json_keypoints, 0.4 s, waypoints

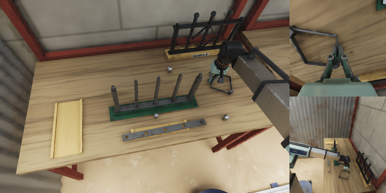R -23 -724 27, 1 -2 -100, 94 -33 1, 3. Base. Camera 461 -245 761, -12 -51 -85, -98 19 3
{"arm": {"points": [-24.2, -722.2, 147.3, -33.9, -720.3, 27.2, -12.3, -727.9, 27.5]}, "base": [0.0, 0.0, 0.000]}

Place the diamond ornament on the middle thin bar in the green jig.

{"arm": {"points": [64.7, -691.7, 258.6, 62.3, -740.5, 148.5, 80.5, -747.5, 153.1]}}
